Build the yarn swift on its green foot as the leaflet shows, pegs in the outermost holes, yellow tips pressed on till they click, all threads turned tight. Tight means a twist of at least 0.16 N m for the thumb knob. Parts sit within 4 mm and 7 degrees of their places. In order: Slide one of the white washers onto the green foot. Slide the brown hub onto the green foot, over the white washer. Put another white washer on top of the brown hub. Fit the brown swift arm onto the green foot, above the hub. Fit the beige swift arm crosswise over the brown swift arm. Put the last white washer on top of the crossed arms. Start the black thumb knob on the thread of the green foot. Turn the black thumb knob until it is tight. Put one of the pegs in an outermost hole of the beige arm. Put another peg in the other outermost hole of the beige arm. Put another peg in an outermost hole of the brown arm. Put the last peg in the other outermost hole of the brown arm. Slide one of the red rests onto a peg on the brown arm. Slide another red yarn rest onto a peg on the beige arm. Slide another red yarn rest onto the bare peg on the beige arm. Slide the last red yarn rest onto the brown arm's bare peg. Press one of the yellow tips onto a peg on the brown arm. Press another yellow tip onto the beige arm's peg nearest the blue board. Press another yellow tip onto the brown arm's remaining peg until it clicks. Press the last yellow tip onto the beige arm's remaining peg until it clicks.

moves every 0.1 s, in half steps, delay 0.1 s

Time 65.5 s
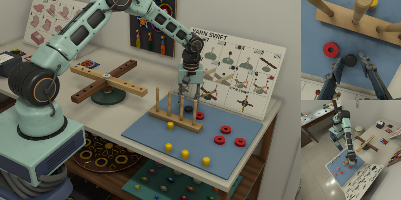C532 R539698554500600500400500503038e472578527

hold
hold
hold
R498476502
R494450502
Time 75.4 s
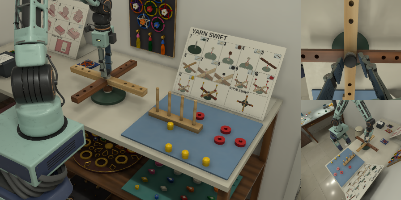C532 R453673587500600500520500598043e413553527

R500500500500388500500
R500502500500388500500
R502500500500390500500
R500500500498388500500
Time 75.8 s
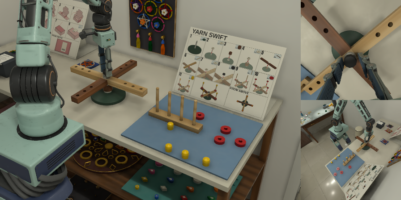C532 R453673587500600500441500580043e420551525

R498500500498388498500
R500500500500388498500
R500500500500388500500
R500500500500390500500
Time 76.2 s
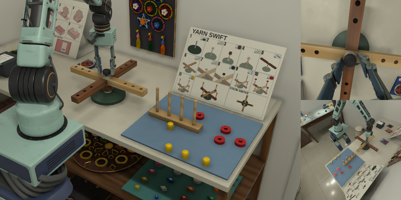C532 R453673587500600500400500509043e426550523

R500500500500390500500e522500493
R500500500500388500500
R498500500498388500500
R500500500500390498500
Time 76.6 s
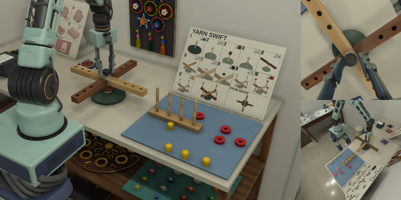C532 R453673587500600500426500432043e432550521

R500502500500390498500
R500500500500388500500
R500500500498386500500
R500500500500388500500
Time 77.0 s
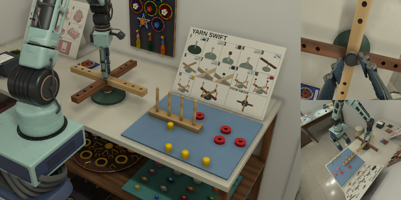C532 R453673587500600500501500400043e438550519

R500500500500390500500
R500502500500388498500
R500502500500388498500
R498500500500396500500e524504494
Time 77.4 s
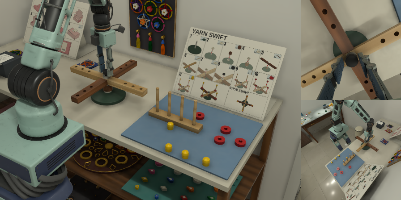C532 R453673587500600500575500434043e445551517

R500500500500434500500
R500500500500476500500
hold
hold
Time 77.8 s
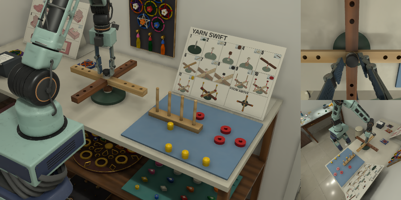C532 R453673587500600500595500468043e448552516

R500500500500502500485
R500500500500508500500
R500500500500544500500
R498500500500582502500
R496500500500602502500
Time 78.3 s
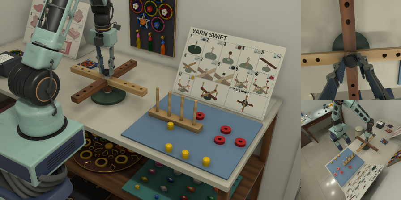C532 R453673587500600500589500455033e447551517

R494500500500606502500
R494500500502606502500
R494500500502606502500
R494500502502606502500
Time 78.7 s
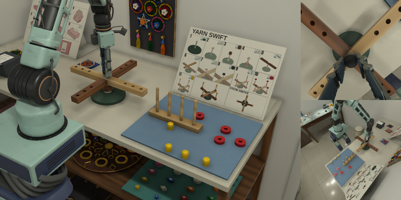C532 R453674587500600500533499406032e442550518

R494500502502606502500
R494500502502606502500
R494500502502606502500
R494498504502604500500
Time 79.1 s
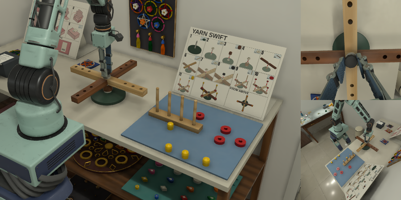C532 R453674587500600499456499410032e436550520

R494498504502606500500e464500508
R494498504502606500500
R496498504502606500500
R496498504502608500500
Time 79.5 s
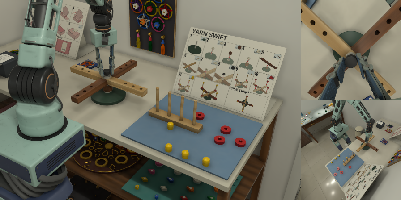C532 R453674587500600499406500466032e430550522

R496498504502606500500
R496498504502606500500
R498498504502608500500
R498498504502606500500
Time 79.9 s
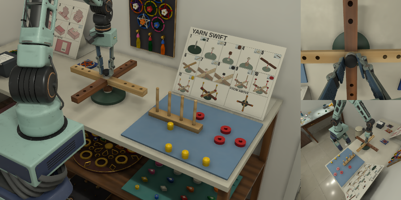C532 R453674587500600499410500543032e425551523

R498498504502606500500
R498498504502606500500e463506510
R498498504502606498500
R500498502502604498500
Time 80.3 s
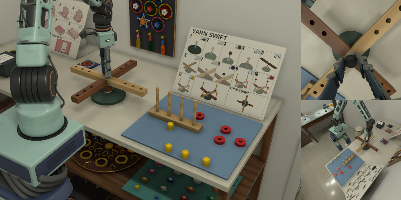C532 R453674587499600499467500595032e418552526

R500498502502606500500
R500498502502604500500
R500498500502604500500
R500498500502604500500
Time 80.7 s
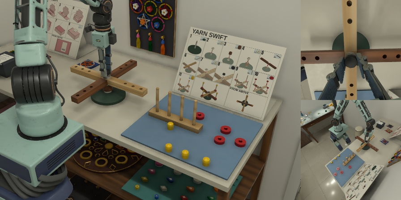C532 R453674587500600499544501590032e411554528

R500498500502604498500
R500498500502606498500
R498498500502606500500
R498498498500606500500e459522513
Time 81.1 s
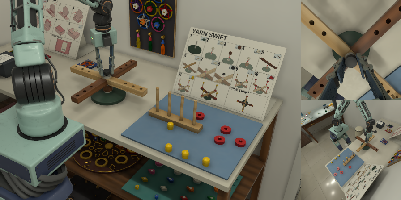C532 R453674587499600500594501533032e405557531

R498498498500598498500
R498498498500560498500
R498498498500522500500
hold
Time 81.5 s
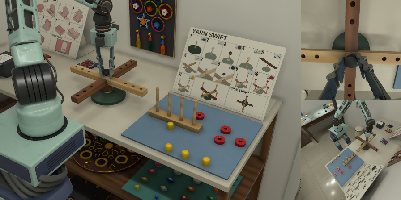C532 R453674587500600500595500469032e399562533

hold
R496498498500498500511
R496498498500490500500
R498498498500450500500
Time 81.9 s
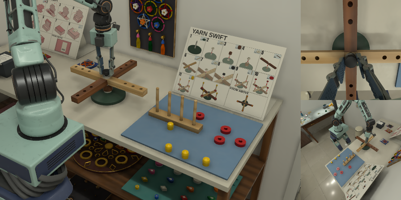C532 R453674587500600500594500467033e398562533

R502500500498410498500
R502500500498392498500
R498500500500390500500
R500500500500390500500
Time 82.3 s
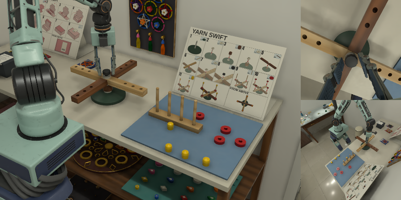C532 R453673587500600500598500522043e403558531

R502500500500390500500
R500500500500388500500
R500500500500388500500
R500500500498388500500e527490490
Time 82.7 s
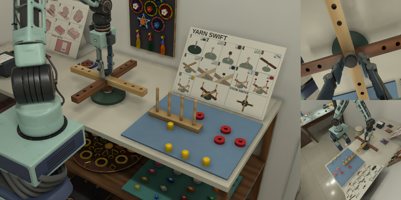C532 R453674587500600500550500587043e411554528

R500500500498388500500
R500500500500388500500
R500500500500390500500
R500500500500390500500
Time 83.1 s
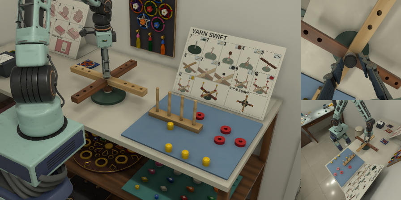C532 R453674587500600500468500595043e418552525

R500500502500388500500
R500500500500388498500
R498500500500388498500
R498500500500390500500
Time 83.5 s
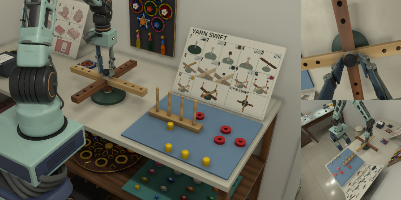C532 R453674587500600500408500539043e425550523

R502500500498390500500e524498492
R502500500498390500500
R498500500500388500500
R500500500500388500500
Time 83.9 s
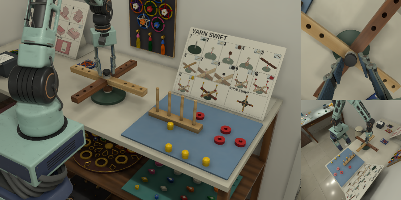C532 R453674587500600500409500459043e431550522

R500500498500388498500
R500502500500388498500
R500500500500390500500
R500500500500390500500
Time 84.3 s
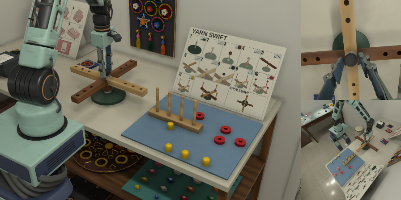C532 R453674587500600500470500405043e437550519

R500500500500388500500
R500500500500388500500e522504495
R500500500500390498500
R498502500500390498500
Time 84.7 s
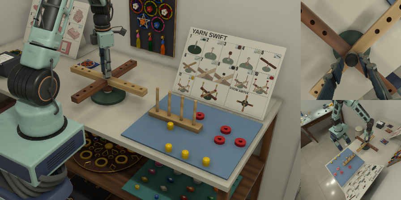C532 R453674587500600500551500414043e443551518

R498502500500396500500
R500500500500434500500
R500498500500478500500
hold
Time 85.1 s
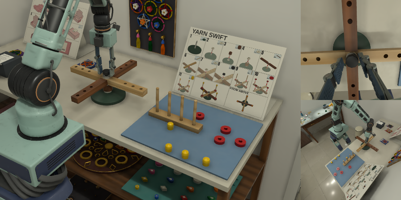C532 R453674587500600500594500466043e448552516

hold
R502502500500502500485
R502500500500508500500
R500500500500546500500
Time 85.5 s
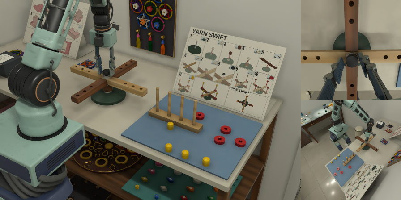C532 R453674587500600500594500466039e448552516

R496500500500588502500
R494500500500610502500
R494500500500614502500
R494500500500612502495
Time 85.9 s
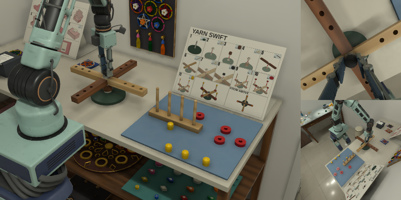C532 R453674587500600500555500417032e444551517

R494498502500612502500
R494498502502614502500
R494498502502612500500
R494498502502614500500
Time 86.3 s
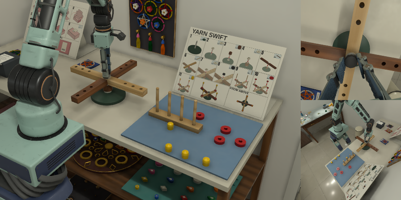C532 R453674587500600499476499403032e438550519

R494498502502614502500
R494498504502614502500
R494498504502612500500e463500510
R494498504502612500500
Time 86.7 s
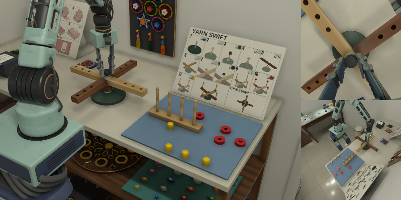C532 R453674587500600499412500453032e433550521

R496498504502614500500
R496498504502612500500
R496498504502614500500
R498498504502614500500
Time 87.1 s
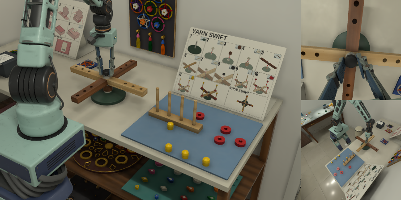C532 R453674587500600499406500534032e426551523

R498498504502614500500
R498498504502614500500
R498498504502612500500
R498498502502612500500e461508511
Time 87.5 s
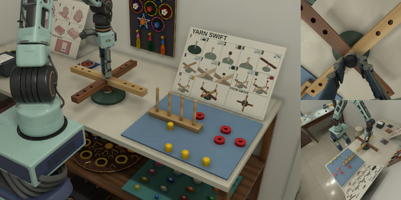C532 R453674587500600499463501593032e420552525

R500498502502614500500
R500498502502612498500
R500498502502612498500
R500498500502610498500
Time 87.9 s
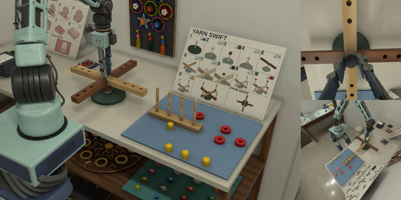C532 R453674587500600499544501590032e412554528

R500498500502610500500
R500498500502612500500
R498498500502614498500
R498498500500612498500
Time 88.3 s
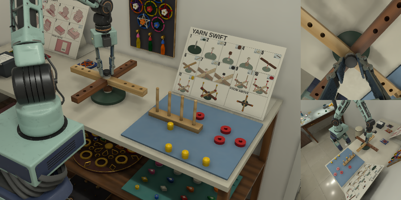C532 R453674587499600500596501527032e406557531

R498498498500604498500e459524513
R498496498500564498500
R498496498500524498500
hold
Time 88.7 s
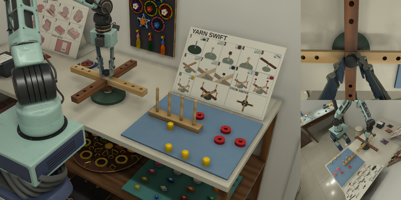C532 R453674587500600500595500468032e399562533

hold
R496496498500498500511
R496496498500490500500
R498498500500450498500
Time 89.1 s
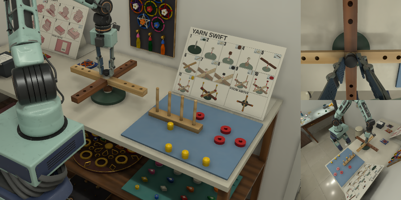C532 R453674587499600501594501467037e399562533

R500502500498410498500
R502502500498392498500
R500500500500388500500
R500500498500390500500
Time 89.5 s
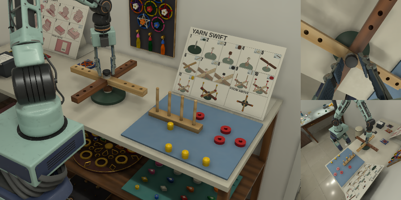C532 R453674587500600500595500532043e403558531

R502500500500388500500
R500500500498388500500
R500500500500388500500e527488490
R500500500500388500500
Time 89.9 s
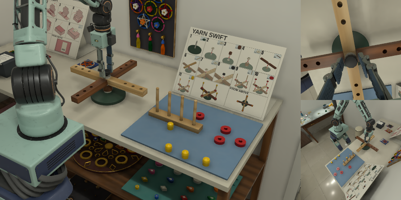C532 R453674587500600500540500592043e411554528

R500500500500388500500
R500500500500388498500
R500498500500388498500
R498500500498388500500
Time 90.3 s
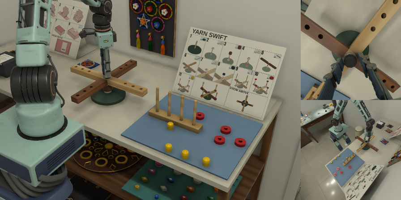C532 R453674587500600500458500591043e418552526

R500500502498390500500
R500500500500390500500
R500500500500388500500
R500500498500388500500
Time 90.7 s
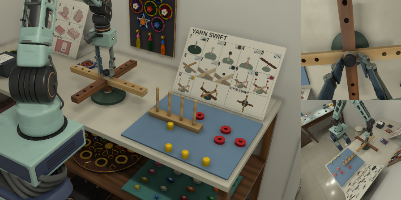C532 R453674587500600500405500530043e425551523

R500500500500388500500
R500500500500390498500
R500500500500390498500e520500495
R500500500498388500500
